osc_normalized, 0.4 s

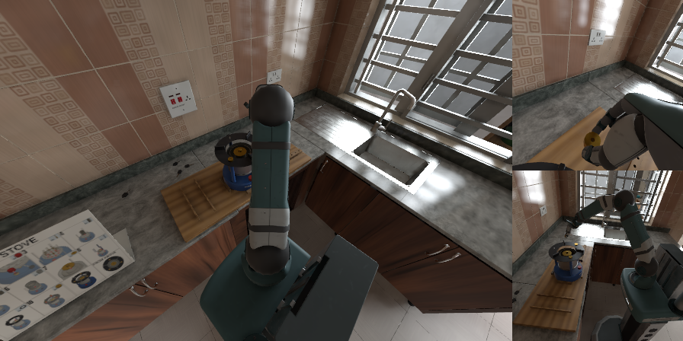R 522 -476 294, 40 14 -90, 16 -98 -8, 9, tips 15 31 124, 16 66 125, 6 44 65. Base. Head -48 50. Camera -7 115 852, 44 -48 -76, -74 -68 0

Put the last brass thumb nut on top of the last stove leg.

[0.254, 0.480, 0.111, -0.002, 0.002, 0.199, 1.00, 0.000, 0.000, 0.000, 0.000, 0.000, 0.000, 0.000, 0.000, 0.000, 0.000, 0.000, 0.000, 0.000, 0.000]
